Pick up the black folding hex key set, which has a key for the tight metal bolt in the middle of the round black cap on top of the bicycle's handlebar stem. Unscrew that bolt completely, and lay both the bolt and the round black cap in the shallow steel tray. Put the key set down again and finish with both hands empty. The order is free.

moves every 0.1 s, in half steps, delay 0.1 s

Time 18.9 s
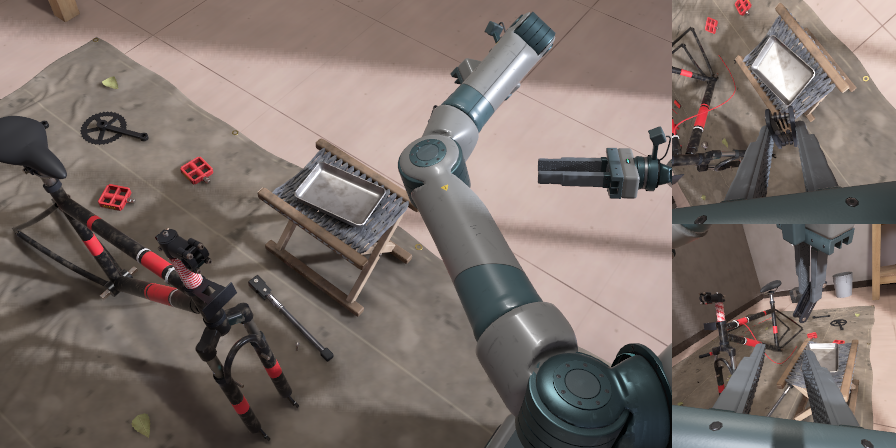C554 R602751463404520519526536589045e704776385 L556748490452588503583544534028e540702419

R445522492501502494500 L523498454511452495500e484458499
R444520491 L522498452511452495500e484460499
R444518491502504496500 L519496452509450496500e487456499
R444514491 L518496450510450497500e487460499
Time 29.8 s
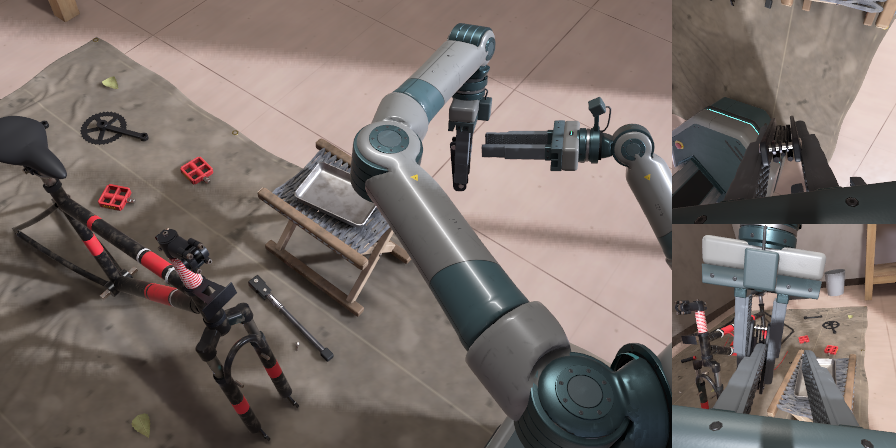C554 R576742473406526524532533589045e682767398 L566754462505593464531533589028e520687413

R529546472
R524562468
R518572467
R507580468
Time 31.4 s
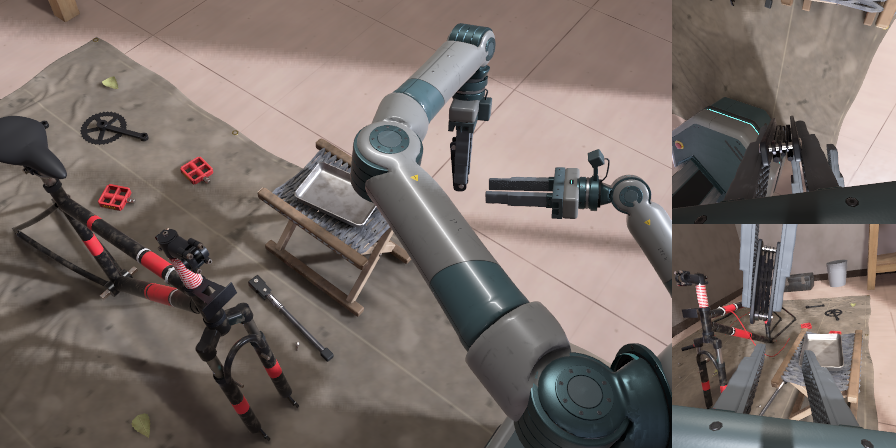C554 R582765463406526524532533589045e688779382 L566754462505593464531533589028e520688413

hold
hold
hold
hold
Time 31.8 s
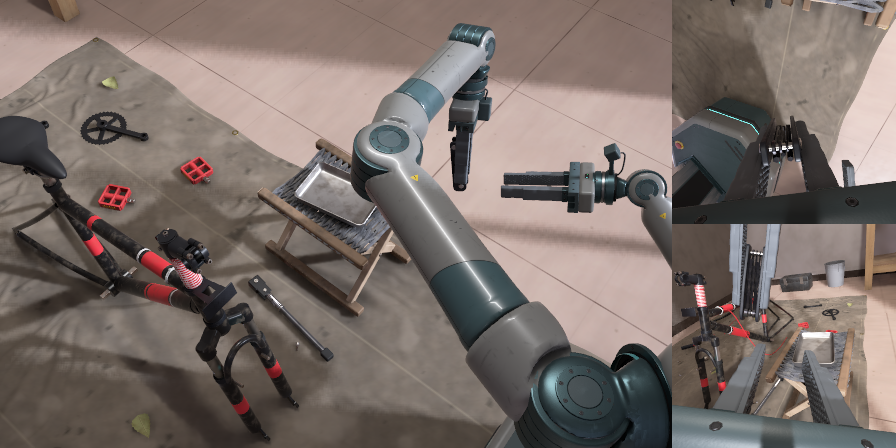C554 R589765466406526523531533589045e694778383 L566754462505593464531533589028e520688413

R492486506
R483468510
R467440516
R456420521
R450406526
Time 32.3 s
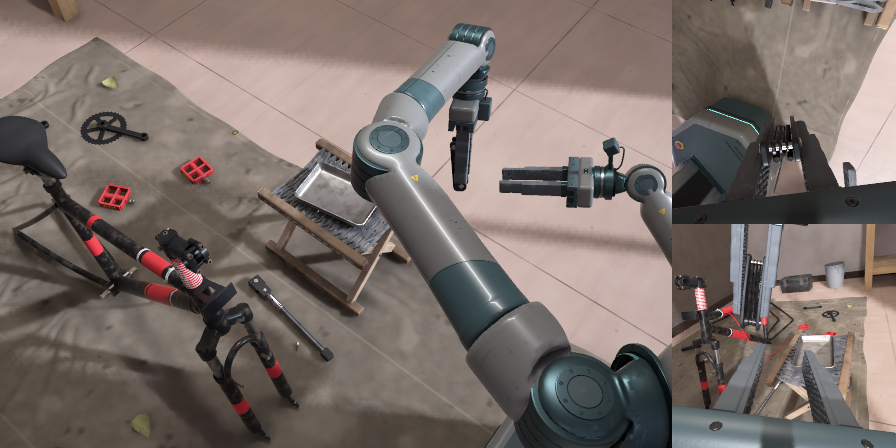C554 R587761467406526523531533589045e692776386 L566754462505593464531533589028e520688413

R447402526e449454563
R442406529e445452561
R437414528e440450557
R435442527e445458544
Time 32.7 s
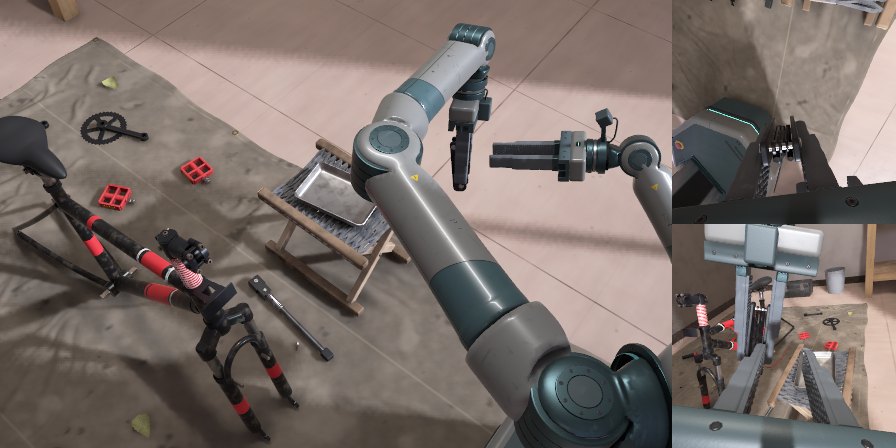C554 R579745471406526523531533589045e685770396 L566754462505593464531533589028e520688413

R439470521e451470528
R450498516
R459508512
R470510509
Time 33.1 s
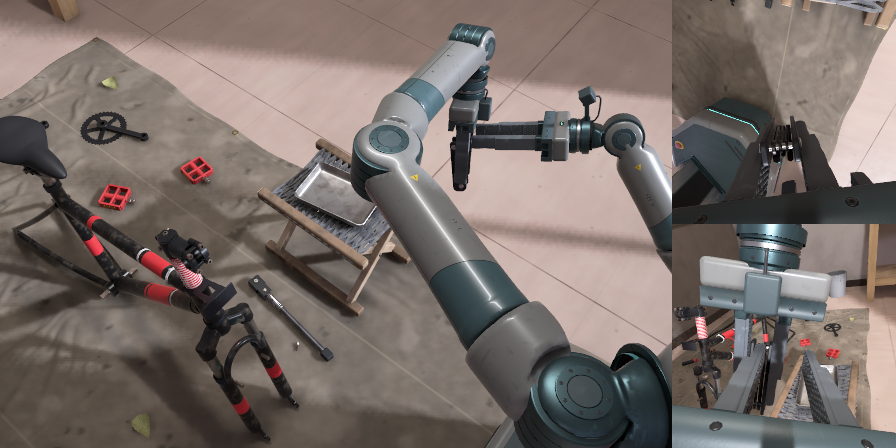C554 R569738475406526523531533589045e676764402 L566754462505593464531533589028e520688413

R476508507
R487510509
R495512511
R501516509
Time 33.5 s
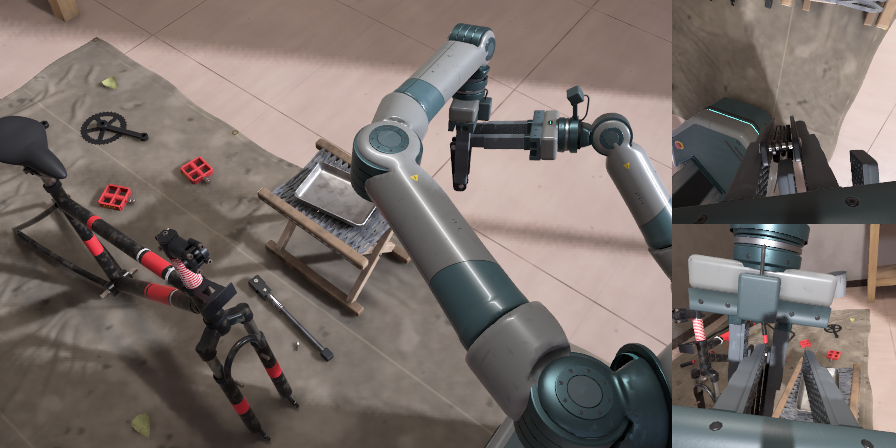C554 R565738476406526523531533589045e673763402 L566754462505593464531533589028e520688413

R503516505
R504520502
R504522499
R506522498
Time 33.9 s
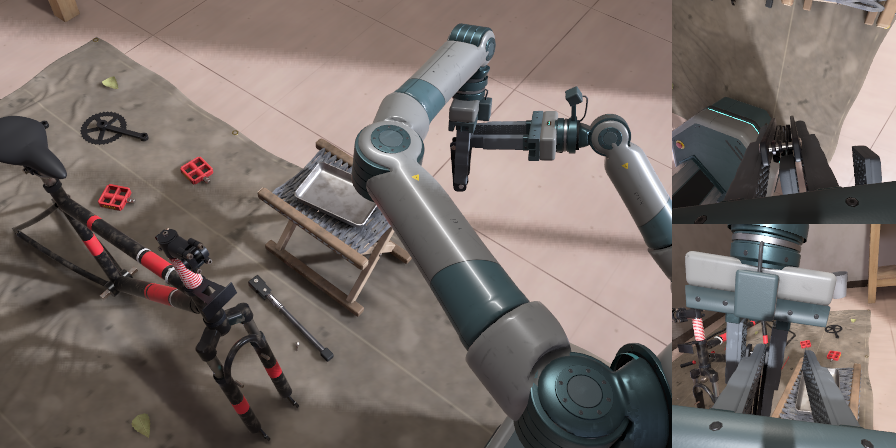C554 R565739477406525523531534589045e674763402 L566755462505593464531533589028e520688413

hold
R512512499
R516510498
R524508495
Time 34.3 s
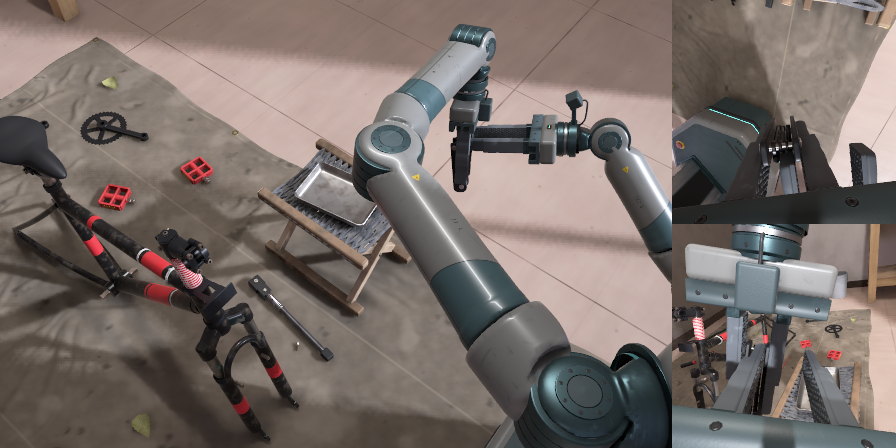C554 R566741476406525523531534589045e674764401 L566755462505593464531533589028e520688413

R528508495
R534510493
R532510490
R526510491
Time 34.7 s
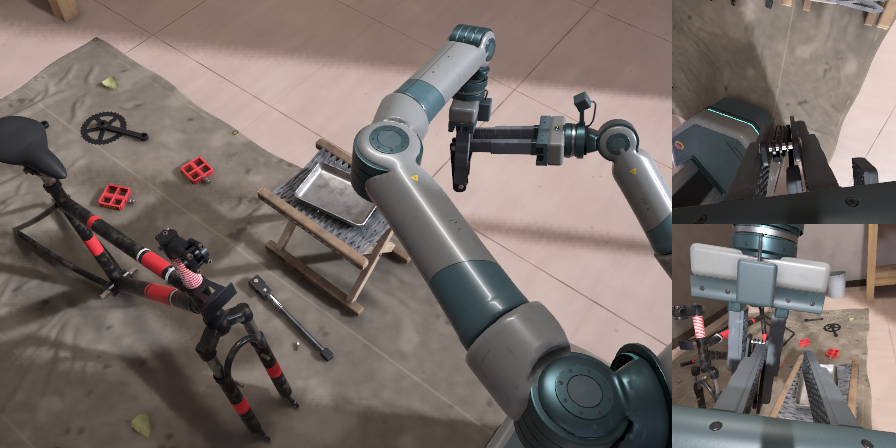C554 R570741475406525524531534589045e677765400 L566755462505593464531533589028e520688413

hold
hold
L498500501
hold
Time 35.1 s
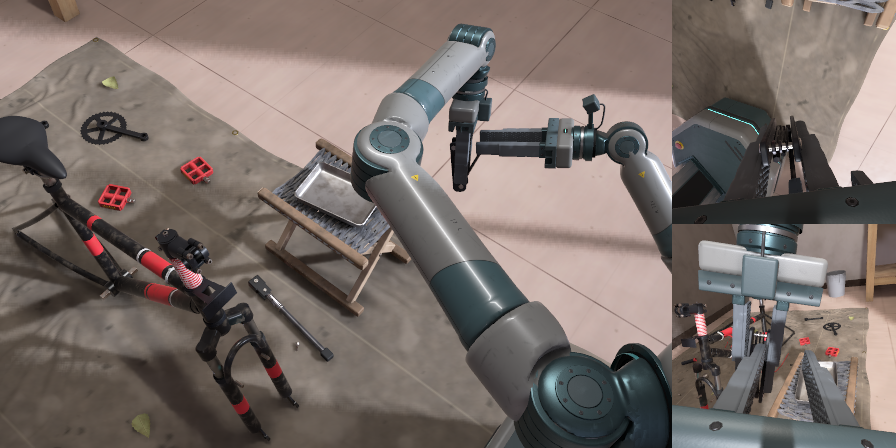C554 R573741474406525523531534589045e680766399 L566755462505593464531533589028e520688413

hold
R510510497
R523514491
R531520485
R536526482
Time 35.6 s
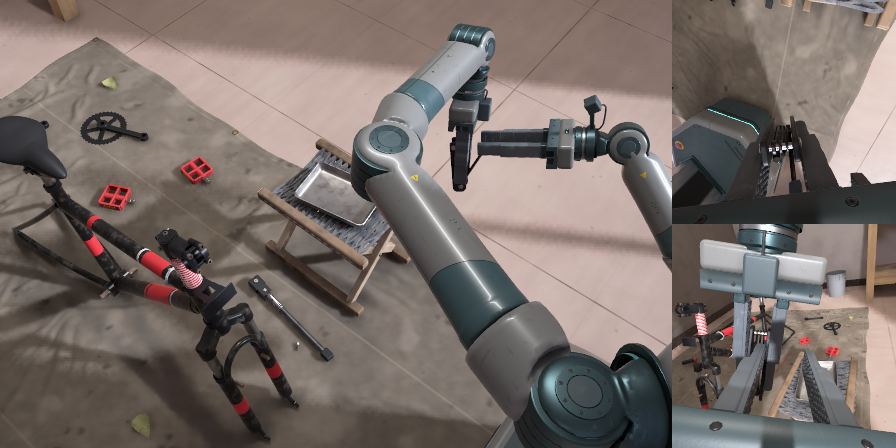C554 R574741473406525523531534589045e681767399 L566755462505593464531533589028e520688413

R533538477
R530550473e528532460
R525566470
R520574466
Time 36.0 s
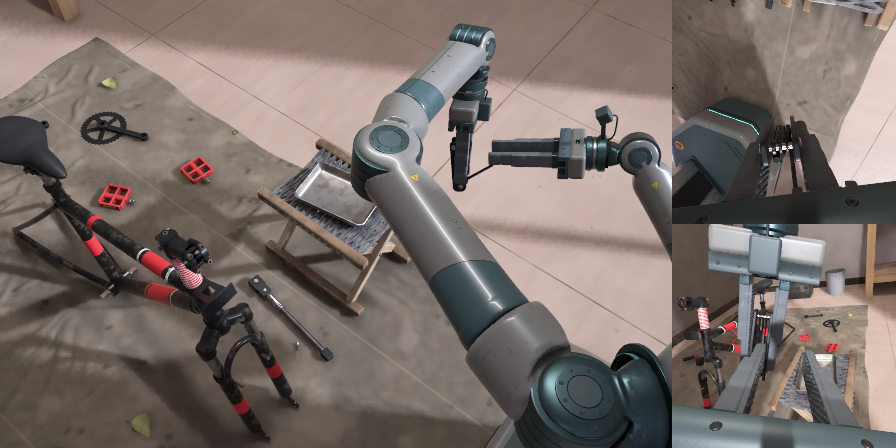C554 R580746470406525523531533589045e686771395 L566754462505593464531533589028e520687413

R508582467
R496584471
R482578478
R473568487
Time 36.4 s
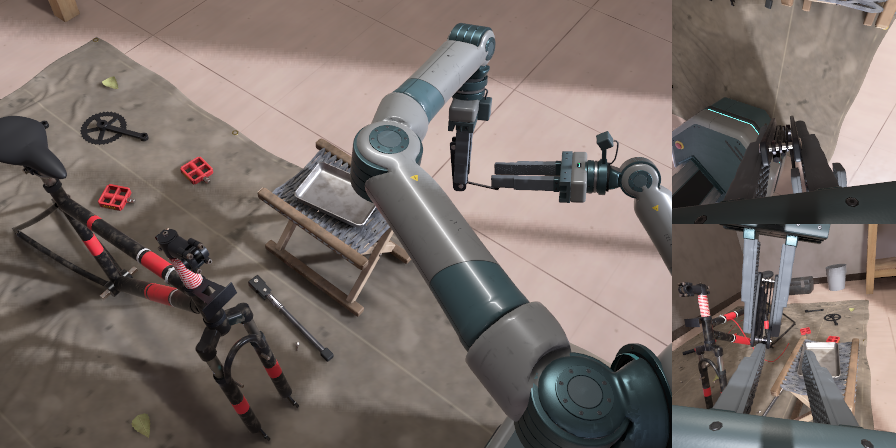C554 R582757465406526524531533589045e689776386 L566754462505593464531533589028e520688413

R471552494
R473536497
R482522498
R492512499
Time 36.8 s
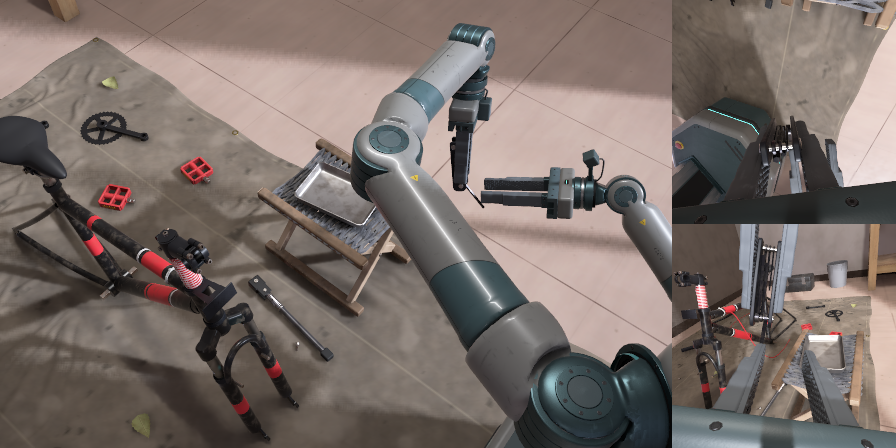C554 R578766463406525524531533589045e687779383 L566754462505593464531533589028e520688413

R510500497
R529492499
R558490513e538498502
R575492525
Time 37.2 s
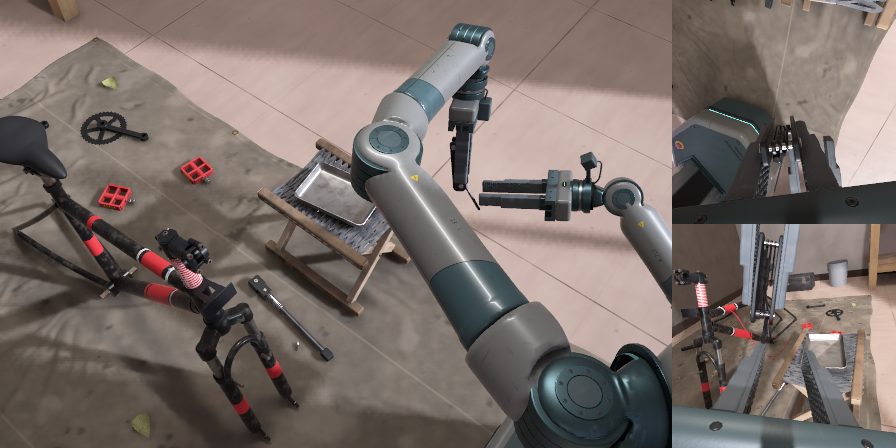C554 R578767462406526524531533589045e688779382 L566754462505593464531533589028e520688413

R563498526
R538500519
hold
hold
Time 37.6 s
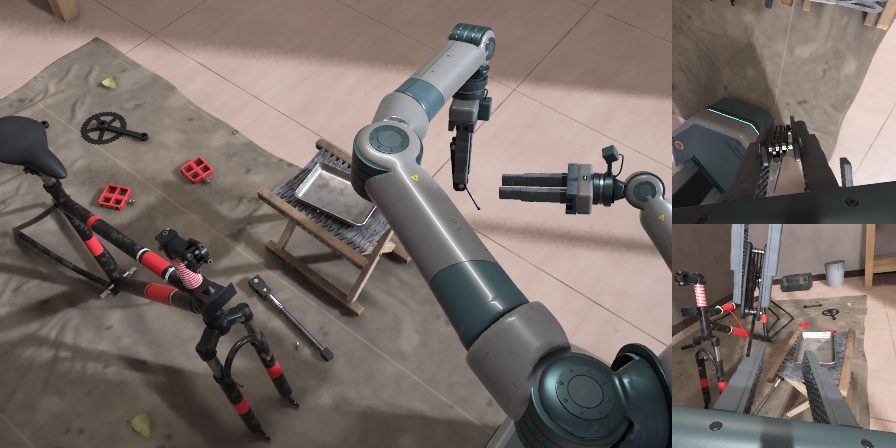C554 R588765466406526524531533589045e694778383 L566754462505593464531533589028e520688413

hold
hold
R520498503 L477496506503502500500
R543490506 L452490512507504500500
R579480510 L414478520513508501500
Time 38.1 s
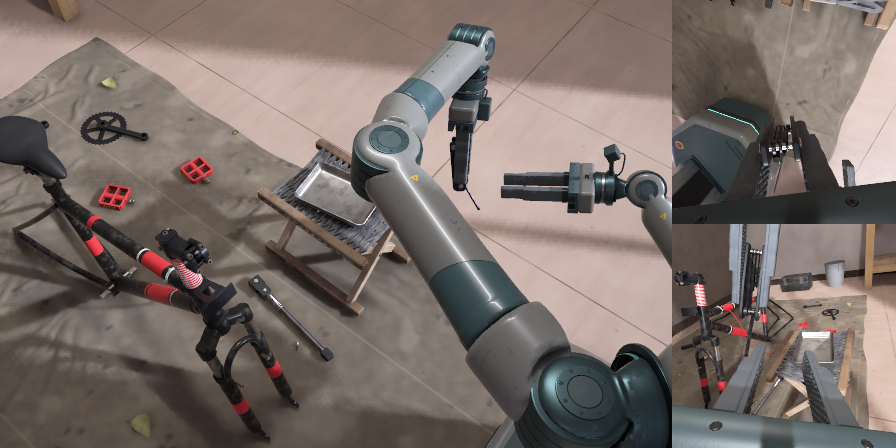C554 R589765466406526523531533589045e694778383 L565754462505593464531532589028e519688413

R603472513 L385468525517510500500
R619468515e584484501 L365460528521512502500e433462457
R628466517e587482502 L357456524521512502500e429460452
R629464516e586478500 L355456518521512505500e430460447
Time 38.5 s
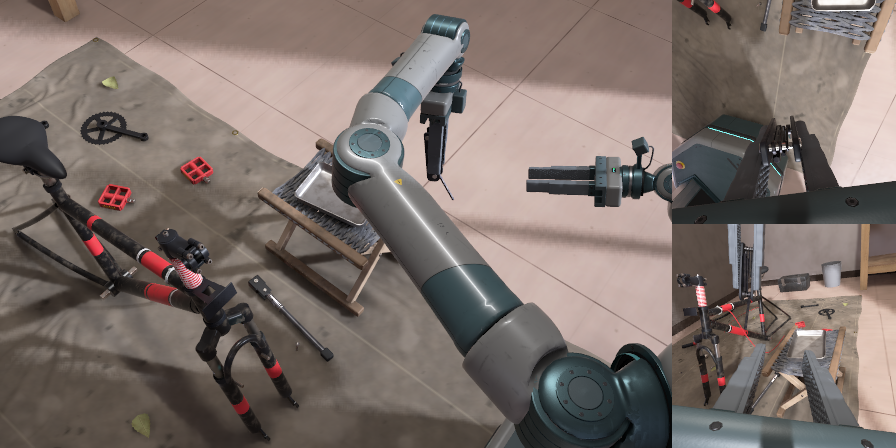C554 R604761468406526524532533589045e705776384 L550750466504596472535525590028e511684408

R626466515e584476501 L356456512521512505500e430466444
R610470512e572476500 L354456506519514506500e432468443
R587476512 L355456500519514506500e434472439
R553486509 L355456493517514507500e436470435
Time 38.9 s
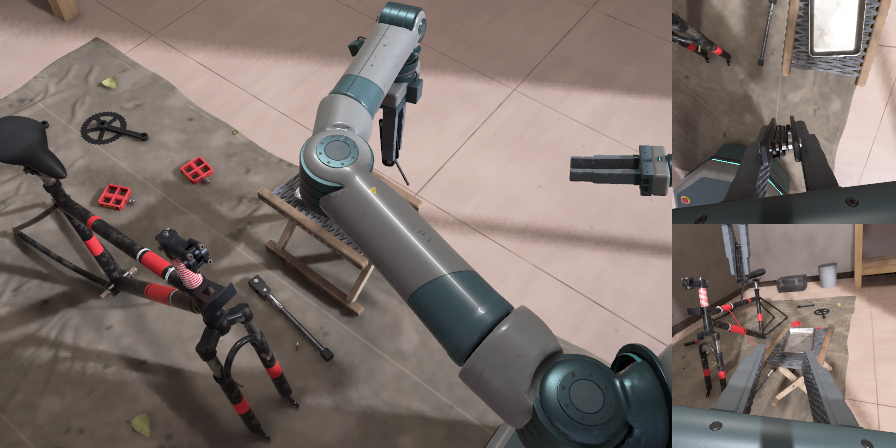C554 R624755470406526524532533589045e718773383 L527742468500599484541515590028e499679399

R526494506 L355456490519514509500
L356456485519514509500
L357456479516514508500
L359458471516514508500
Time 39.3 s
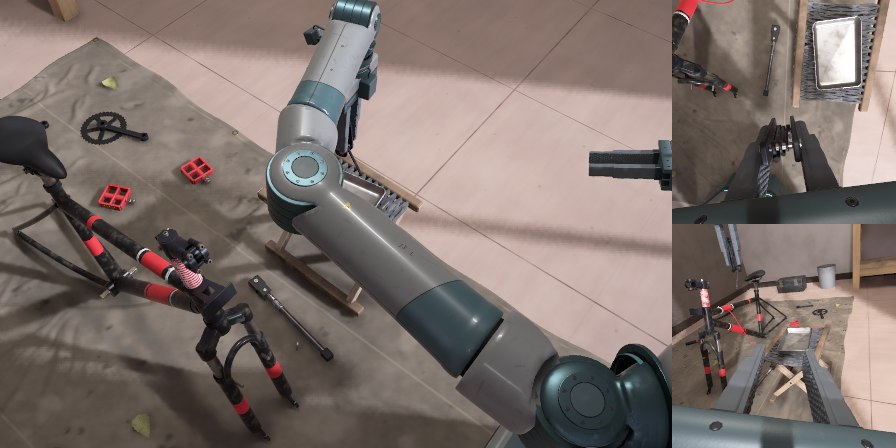C554 R631753471406526524531533589045e722771383 L504734467496600494548507588028e489675389

L360460465514516510500
L359462458515516511500e445482416
L360464455514516512500
L362466448514514512500
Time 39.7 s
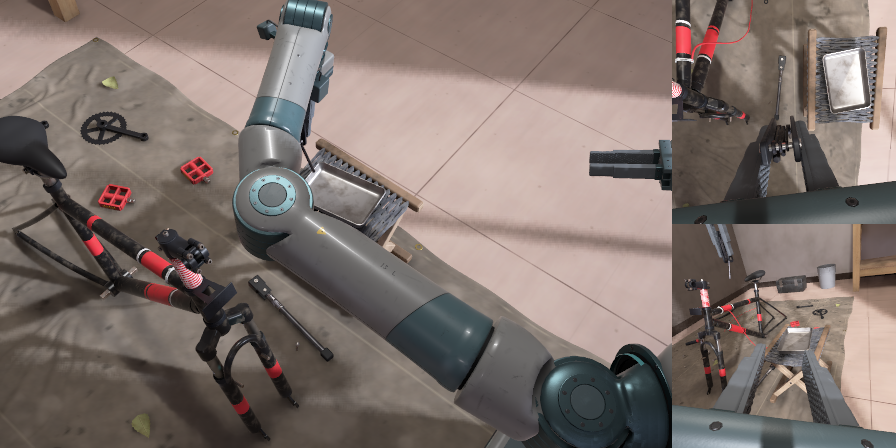C554 R631753470406526524531533589045e723771383 L482727462491600503555502584028e480673377

L367468445511514512500
L383474446510512510500
L402480452507512510500
L431490466505508507500
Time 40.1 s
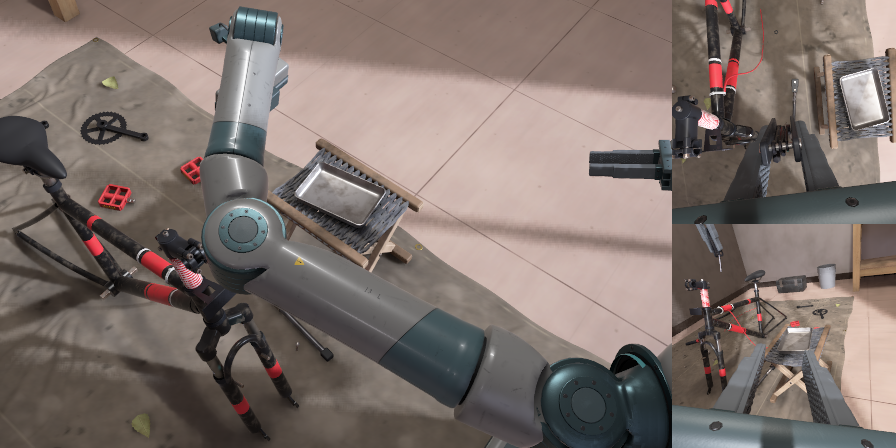C554 R631753470406526523531533589045e722771383 L460721454485598512561500579028e472672364

L455496478
L477500489501502502500
hold
hold
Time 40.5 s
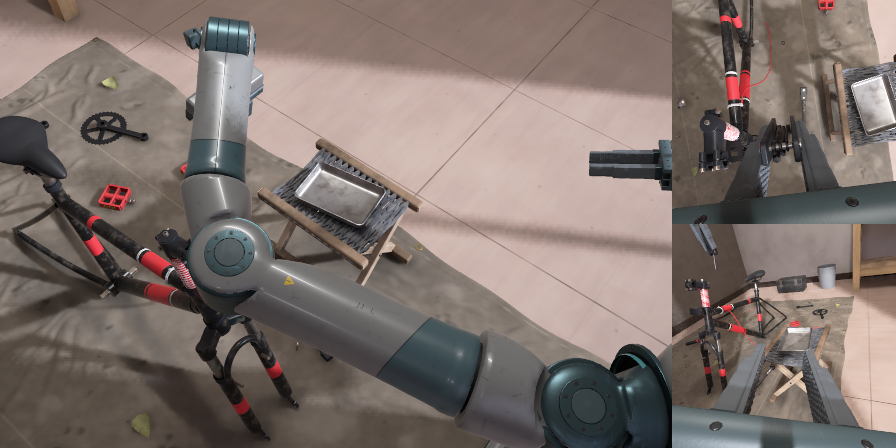C554 R631753470406526524531533589045e722771383 L451720449483598514564500577028e469673358

hold
L476506487
L453508472
L426510455500498500500e486500456
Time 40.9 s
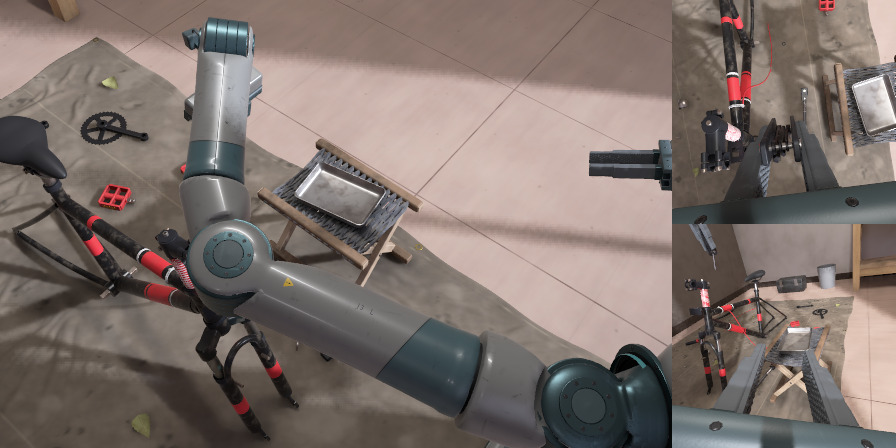C554 R631753471406526523531533589045e722771383 L451720449483597514564500576028e469673357

L410510444
L404510438501498502500
L400512436
L400514436501498502500
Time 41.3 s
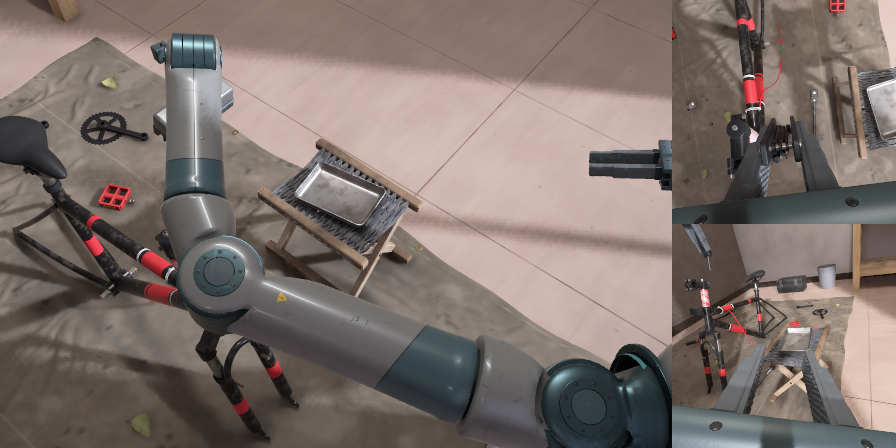C554 R631753470406526523531533589045e722771383 L438720441483597515564500577028e467674351

L401514438
L414516446
L434516456
L461520474
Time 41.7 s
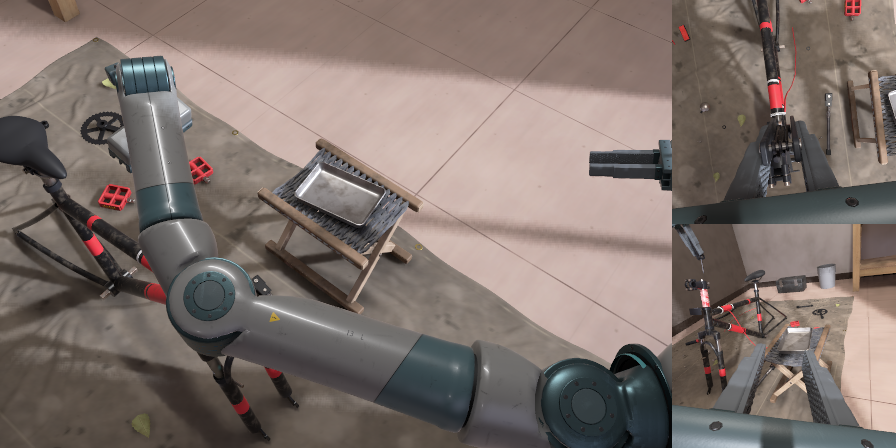C554 R631753470406526524531533589045e722771383 L422722431482597515563499577028e465676345

L483522483
L495520493
L500516497
hold
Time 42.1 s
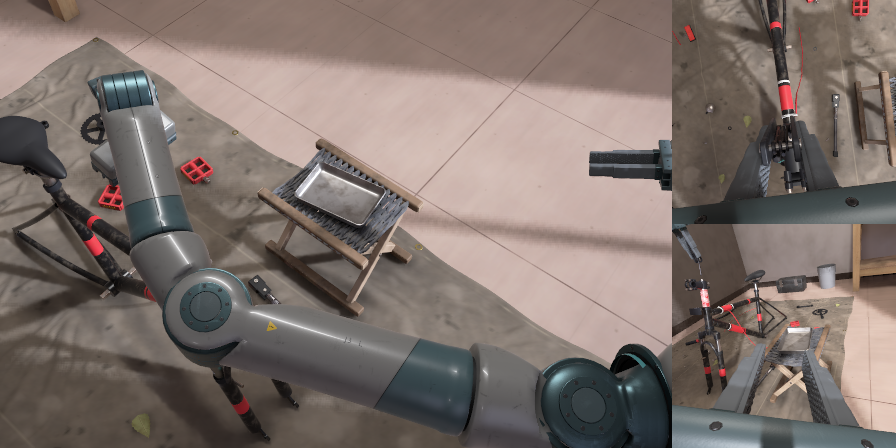C554 R631753470406526524531533589045e722771383 L418725427482597515563500578028e464677342

hold
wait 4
L497504502
hold
hold
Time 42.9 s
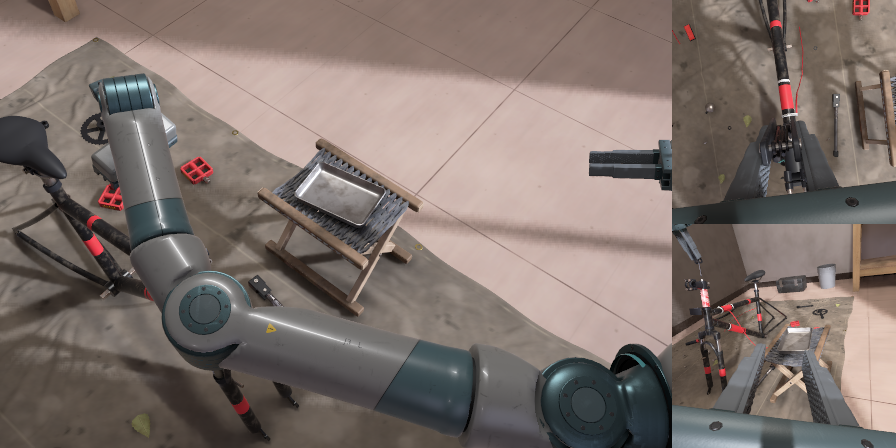C554 R631753470406526523531533589045e722771383 L418726427482597515563500578028e464677342

L500504503
hold
hold
L500512500499498498500
L499520498
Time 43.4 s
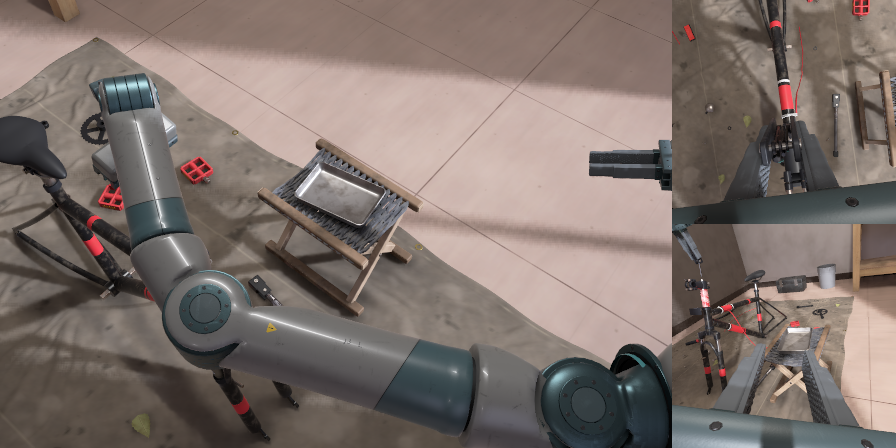C554 R631753470406526524531533589045e722771383 L418726427482597515563500578028e464677342

L500524497
L500522497
L502518499
L502516499
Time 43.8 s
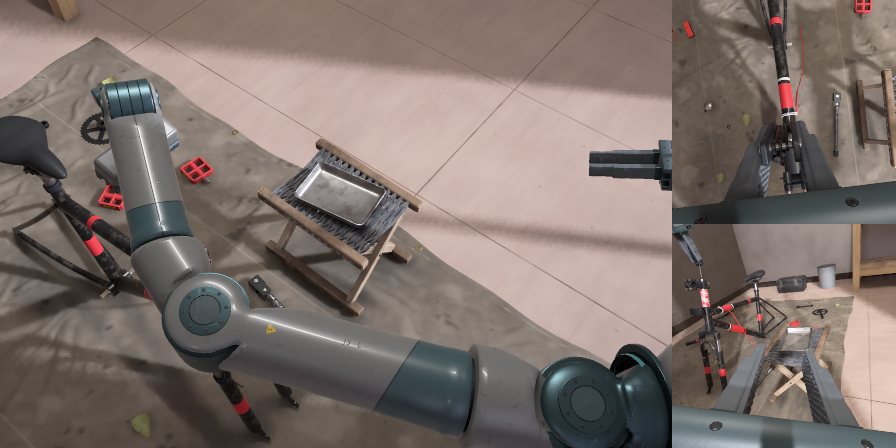C554 R631753470406526524531533589045e722771383 L418728427482597514563500578028e464678341

L502516499
L502514499
L502516499
hold
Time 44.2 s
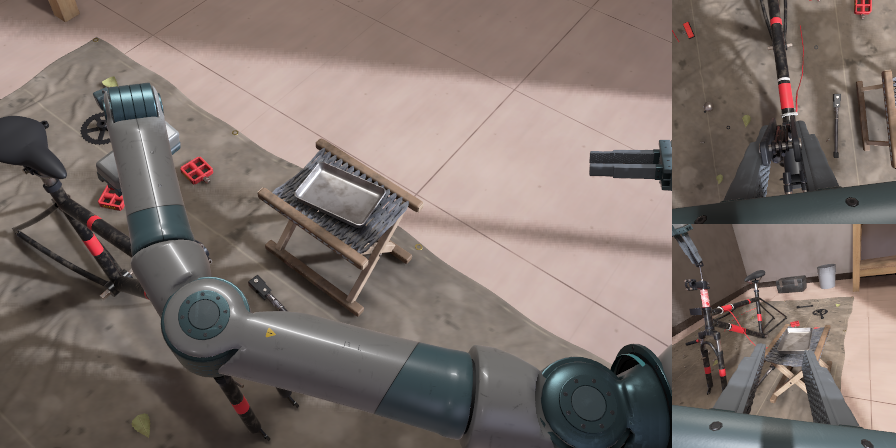C554 R631753470406526524531533589045e722771383 L419729426482597515562500578028e463679340

hold
L497508502
L495500503
hold
hold
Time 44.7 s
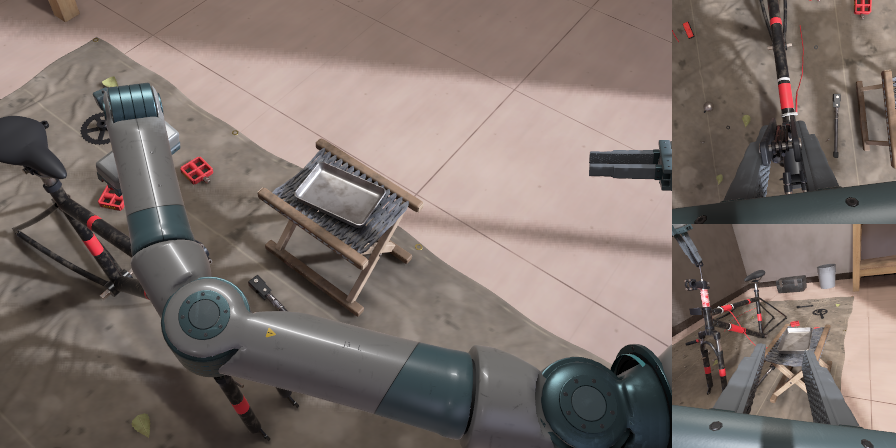C554 R631753470406526524531533589045e722771383 L419729426482597515562500578028e463679341

hold
hold
hold
hold
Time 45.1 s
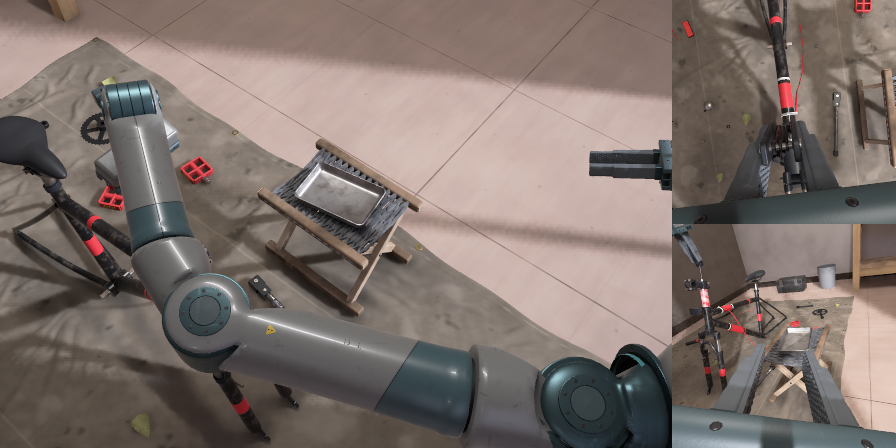C554 R631753470406526524531533589045e722771383 L418729427482597514563500578028e464678341

L497504500
hold
L499506498
L499508498
L500510500
L500510500
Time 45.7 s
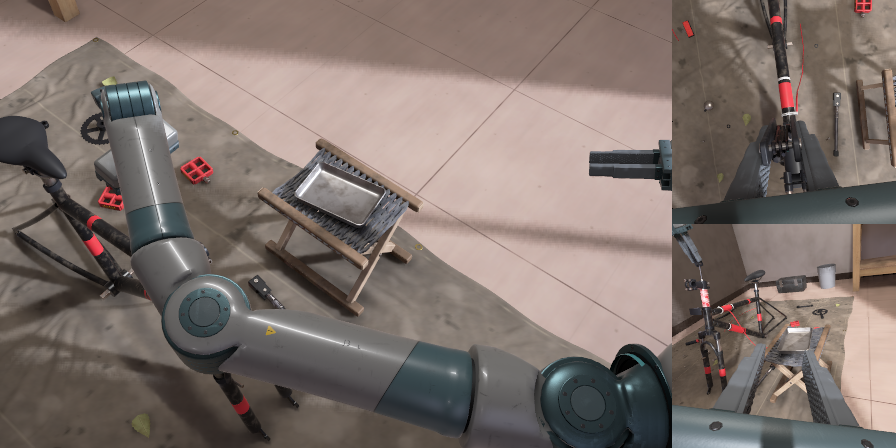C554 R631753470406526524531533589045e722771383 L418729426482597514562500578028e464679341

L500510500
L500514500500502500500
L500514500
hold
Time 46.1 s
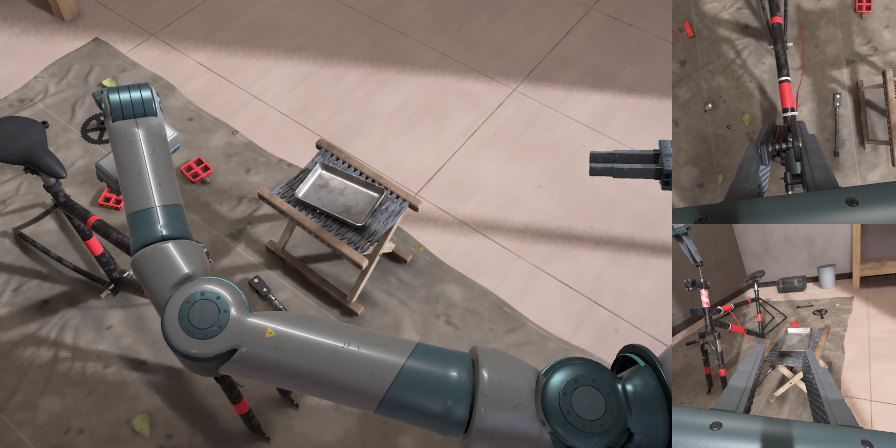C554 R631753470406526524531533589045e722771383 L418729426482597515562500578028e463679340

hold
L498512501
L500510503
L500508503497496500500
L500506503497494500500
